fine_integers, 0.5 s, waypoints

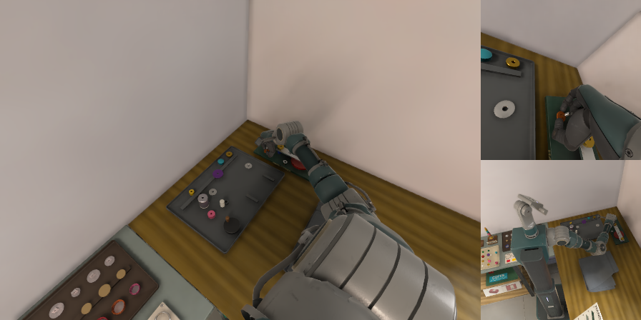R 477 -598 16, 2 -1 -100, 91 -41 2, 8, tips 17 30 107, 18 61 108, 6 45 62, -10 43 56, -22 42 51. Base. Head -46 48. Camera 106 -63 682, 47 -48 -75, -72 -70 0
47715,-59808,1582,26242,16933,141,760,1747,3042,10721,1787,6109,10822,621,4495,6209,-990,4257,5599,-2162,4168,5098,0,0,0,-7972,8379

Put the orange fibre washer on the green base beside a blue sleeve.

47517,-59792,1421,26272,16937,-49,0,1748,4098,10247,2022,4880,10108,634,4481,6287,-1003,4245,5600,-2095,4087,5148,-14,0,3,-7968,8381
